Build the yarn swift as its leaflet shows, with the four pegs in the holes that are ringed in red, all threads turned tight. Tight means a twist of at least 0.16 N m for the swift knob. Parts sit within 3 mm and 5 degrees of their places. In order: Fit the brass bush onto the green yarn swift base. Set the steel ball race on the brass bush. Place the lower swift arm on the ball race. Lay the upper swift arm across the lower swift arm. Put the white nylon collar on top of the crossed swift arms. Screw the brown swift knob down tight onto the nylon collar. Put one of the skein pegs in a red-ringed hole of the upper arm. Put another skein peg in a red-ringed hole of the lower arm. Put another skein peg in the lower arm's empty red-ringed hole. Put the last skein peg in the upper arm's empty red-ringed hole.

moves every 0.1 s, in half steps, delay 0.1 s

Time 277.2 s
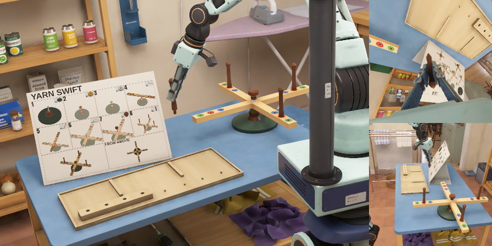C524 R479660665459590516462500407013e572555610

R567496588500520500500
R569500587502520499500
R569506587502520499500
R566516584500518500500
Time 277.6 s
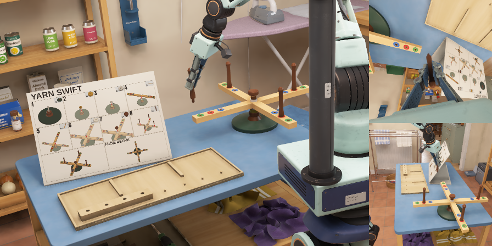C524 R495660684462590523449500414013e578557613

R561530579500514500500
R546548560
R525556535502504499500e511534532
R512550516502502499500e504524522
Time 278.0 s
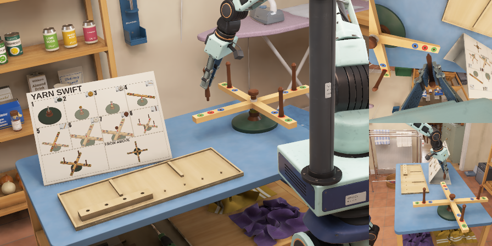C524 R506667698464590525442499419013e581563620

R504536503
R499518498
hold
hold
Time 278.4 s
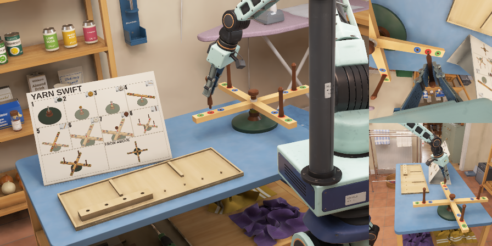C524 R507674699465590526441500419013e582567624

hold
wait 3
R498508501
R498518501
R498520501
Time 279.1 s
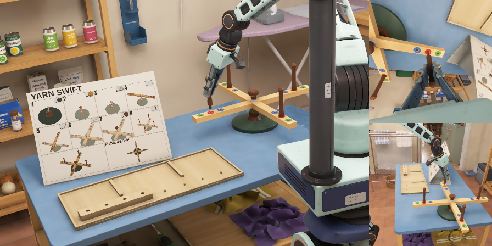C524 R507674699465590526441500419013e581567624

R500518500
R502518499
R500518500
R500518500
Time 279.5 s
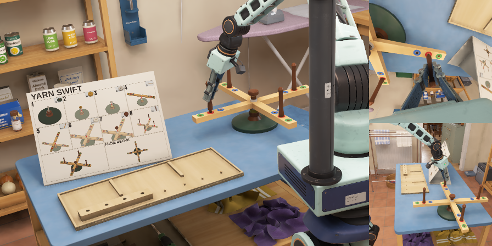C524 R507679699465590526441500419013e581569625

R500516500
hold
R499502498
hold
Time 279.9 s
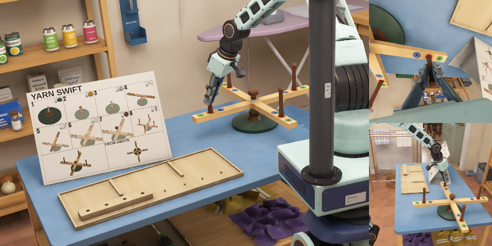C524 R507682700465590526441500419013e580570626

R500500500
R500500500500500500529
hold
R500500500
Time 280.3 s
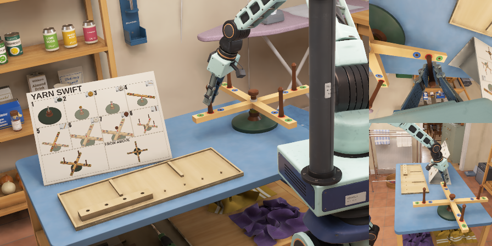C524 R507682699465590526441500419018e580570626

hold
hold
hold
R500498500
R505486496
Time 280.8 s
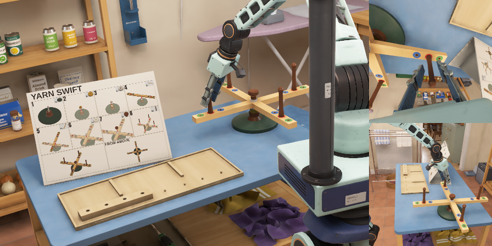C524 R507682699465590526441500419042e580570626

R510468493
R513444490
R515428491
R512416492
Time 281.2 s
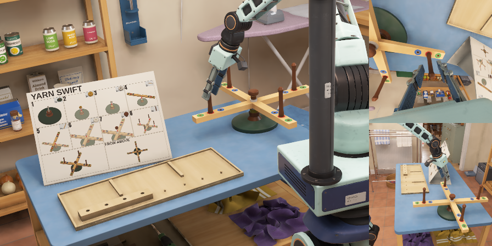C524 R509673698465590526441500419042e582566623

R506410495
R503414496
R504420498
R504442498
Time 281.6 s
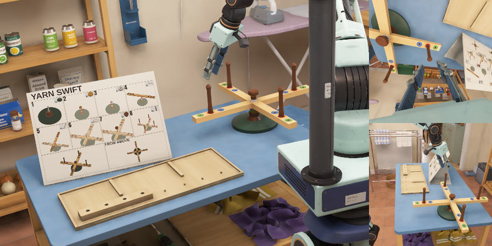C524 R510654697465590526441500419042e586558615

R502460499
R500482500
hold
hold
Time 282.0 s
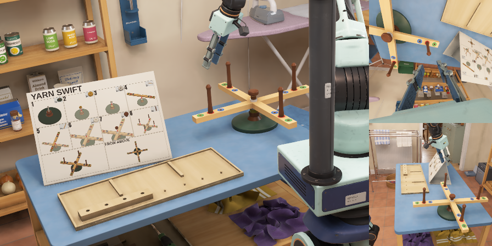C524 R511647696465590526441500419042e586555612

R500500500
hold
hold
hold
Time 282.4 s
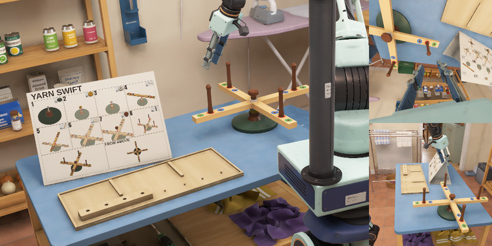C524 R511647696465590526441500419042e586556612

hold
hold
hold
hold
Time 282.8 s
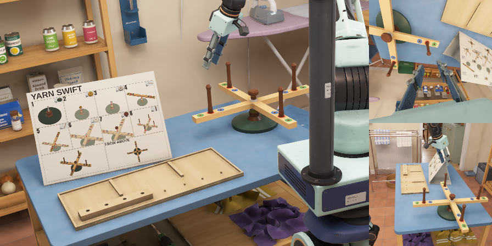C524 R511647696465590526441500419042e586556612

done
